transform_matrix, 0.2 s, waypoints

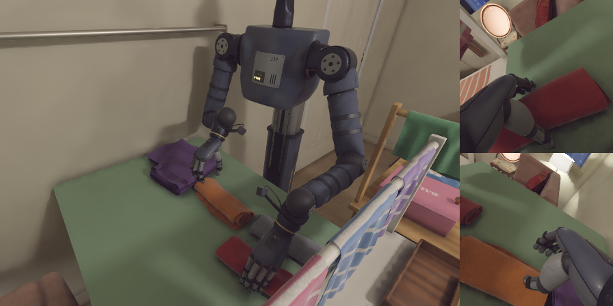R 419 -9 912, 7 17 -98, 99 -16 4, 54, tips 15 12 124, 21 81 125, 4 81 125, -13 82 122, -28 84 109. L 547 297 830, 0 -14 -99, -100 -1 0, 96, tips 15 12 123, 21 -106 124, 4 -106 125, -13 -107 122, -28 -101 104. Base. Camera 909 486 1441, -66 -54 -53, -65 76 3
right matrix: 0.156 0.986 0.067 0.419 0.972 -0.165 0.166 -0.009 0.175 0.039 -0.984 0.912; gripper: 0.054; thumb: 0.015 0.012 0.124; index: 0.021 0.081 0.125; middle: 0.004 0.081 0.125; ring: -0.013 0.082 0.122; little: -0.028 0.084 0.109
left matrix: 0.011 -1.000 0.000 0.547 -0.990 -0.011 -0.142 0.297 0.142 0.001 -0.990 0.830; gripper: 0.096; thumb: 0.015 0.012 0.123; index: 0.021 -0.106 0.124; middle: 0.004 -0.106 0.125; ring: -0.013 -0.107 0.122; little: -0.028 -0.101 0.104
base: 0.000 0.000 0.000

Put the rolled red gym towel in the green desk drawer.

right index: 0.021 0.082 0.125; middle: 0.004 0.082 0.125
left matrix: 0.011 -1.000 0.003 0.547 -0.990 -0.012 -0.142 0.297 0.142 -0.001 -0.990 0.819; middle: 0.004 -0.106 0.126; little: -0.028 -0.104 0.102
